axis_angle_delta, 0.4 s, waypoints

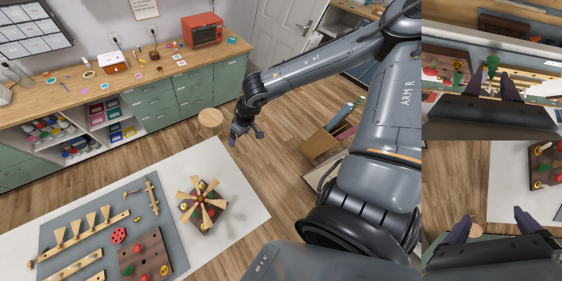R 370 -385 297, 0 0 -100, 0 100 0, 94. L 227 474 93, 59 -16 -79, 26 96 0, 41. Base. Camera 208 -47 862, 37 -35 -86, -69 -72 0

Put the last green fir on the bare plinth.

right position: 0.0 0.0 0.0
left position: 1.4 -0.3 -2.9; rotation: 0.70 0.69 0.17 0.1
base: 0.0 0.0 0.0
